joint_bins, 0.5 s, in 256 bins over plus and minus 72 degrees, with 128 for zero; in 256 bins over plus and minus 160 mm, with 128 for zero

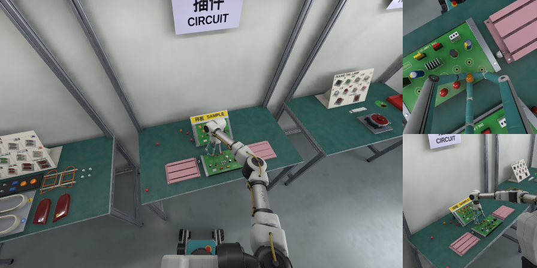R joints 75 12 -83 51 87 -90 -6, 663 -83 799, -24 9 -97, 70 71 -11, 13, tips 0 -13 199, 11 6 198, -11 6 198. Torso joints 365. Base. Camera 75 -5 1881, 58 0 -81, 0 -100 0

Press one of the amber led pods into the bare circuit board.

129 129 128 129 128 127 129 65 128 128 128 128 128 128 128 128 128 128 128 128 128
